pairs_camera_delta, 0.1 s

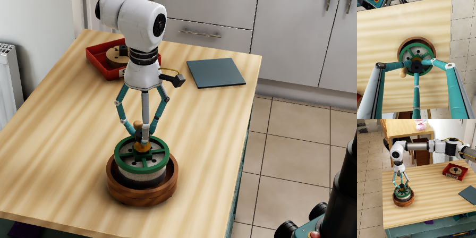R -83 35 1232, -5 79 61, -78 35 -52, 32, tips 0 -22 199, 20 11 199, -19 12 199. Base. Camera 932, 4 -80 -60

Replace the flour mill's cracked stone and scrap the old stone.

position x=+0 y=+0 z=+0 rotation rx=-1.3 ry=+24.1 rz=+18.2 grip=-17 thumb thumb_x=+0 thumb_y=+14 thumb_z=-5 index index_x=-18 index_y=-10 index_z=-7 middle middle_x=+16 middle_y=-10 middle_z=-6 | base forward=+0 left=+0 turn_left=+0.0
